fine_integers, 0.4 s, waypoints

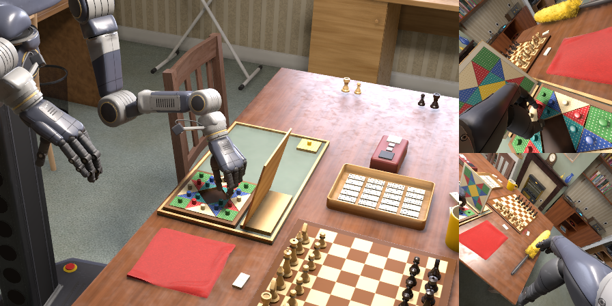R 324 -449 362, 0 0 -100, 100 0 0, 96, tips 15 -12 123, 21 106 124, 4 106 125, -13 107 122, -28 104 102. L 522 -14 62, 0 0 -100, -76 65 0, 13, tips 15 -27 124, 15 -67 125, 7 -43 70, -10 -40 64, -22 -39 56. Base. Camera 873 -1413 1024, -20 84 -51, 97 25 2
32430,-44923,36171,-22194,-22195,3,9600,1494,-1202,12307,2112,10563,12425,394,10632,12533,-1255,10667,12163,-2815,10435,10223,52161,-1386,6170,-13117,28531,-40,1301,1500,-2679,12412,1516,-6684,12541,658,-4276,7019,-970,-3997,6364,-2177,-3937,5644,0,0,0

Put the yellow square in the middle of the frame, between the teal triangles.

32432,-44879,36186,-22189,-22191,6,9600,1492,-1200,12307,2112,10562,12425,393,10631,12533,-1256,10666,12164,-2815,10434,10224,56915,12766,6213,-17919,25730,11,1312,1500,-2767,12410,1495,-6664,12533,666,-4288,7407,-970,-3997,6564,-2075,-3908,6004,-9,14,0
